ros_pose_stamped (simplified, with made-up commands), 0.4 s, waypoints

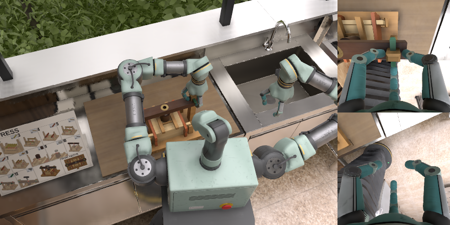R 331 -338 308, 0 0 -100, -57 -82 0, 59, tips 0 -38 146, 32 18 146, -33 19 146. L 454 -21 226, 8 2 -100, 72 -69 4, 44, tips 0 30 147, 26 -15 147, -26 -15 146. Base. Camera -394 163 1352, 57 -4 -82, -7 -100 0
right_pose: {position: {x: 0.3311, y: -0.3379, z: 0.3076}, orientation: {x: 0.954, y: -0.299, z: 0.000, w: 0.001}}
right_gripper: {position: 0.0595}
right_thumb: {thumb_x: 0.0000, thumb_y: -0.0381, thumb_z: 0.1462}
right_index: {index_x: 0.0325, index_y: 0.0184, index_z: 0.1461}
right_middle: {middle_x: -0.0329, middle_y: 0.0188, middle_z: 0.1461}
left_pose: {position: {x: 0.4540, y: -0.0205, z: 0.2260}, orientation: {x: 0.919, y: 0.391, z: 0.043, w: 0.005}}
left_gripper: {position: 0.0439}
left_thumb: {thumb_x: 0.0000, thumb_y: 0.0297, thumb_z: 0.1468}
left_index: {index_x: 0.0262, index_y: -0.0153, index_z: 0.1467}
left_middle: {middle_x: -0.0259, middle_y: -0.0148, middle_z: 0.1464}
base: {forward: 0.0000, left: 0.0000, turn_left: 0.000}

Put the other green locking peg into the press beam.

right_gripper: {position: 0.0592}
right_thumb: {thumb_x: 0.0000, thumb_y: -0.0375, thumb_z: 0.1461}
right_index: {index_x: 0.0317, index_y: 0.0178, index_z: 0.1460}
right_middle: {middle_x: -0.0326, middle_y: 0.0187, middle_z: 0.1460}
left_pose: {position: {x: 0.4493, y: -0.0216, z: 0.2376}, orientation: {x: 0.919, y: 0.391, z: 0.043, w: 0.005}}
left_gripper: {position: 0.0442}
left_thumb: {thumb_x: 0.0000, thumb_y: 0.0296, thumb_z: 0.1468}
left_index: {index_x: 0.0263, index_y: -0.0151, index_z: 0.1467}
left_middle: {middle_x: -0.0263, middle_y: -0.0153, middle_z: 0.1466}
